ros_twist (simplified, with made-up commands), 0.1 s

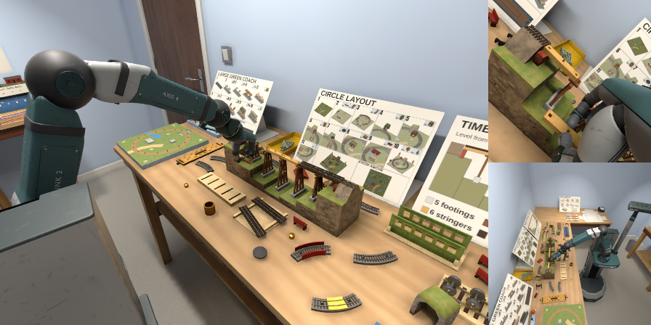R 210 -552 108, 3 1 -100, 20 -98 0, 3, tips 18 33 107, 18 57 108, 7 44 64. Base. Camera -461 -151 562, 74 -44 -51, -54 -84 -7

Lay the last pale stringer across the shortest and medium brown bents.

twist: {linear: {x: 0.021, y: -0.177, z: 0.109}, angular: {x: 0.01, y: -0.01, z: -0.04}}
gripper: {position: 0.000}
thumb: {thumb_x: 0.000, thumb_y: 0.000, thumb_z: 0.000}
index: {index_x: 0.000, index_y: 0.000, index_z: 0.000}
middle: {middle_x: 0.000, middle_y: 0.010, middle_z: -0.006}
cmd_vel: {linear: {x: 0.000, y: 0.000}, angular: {z: 0.00}}
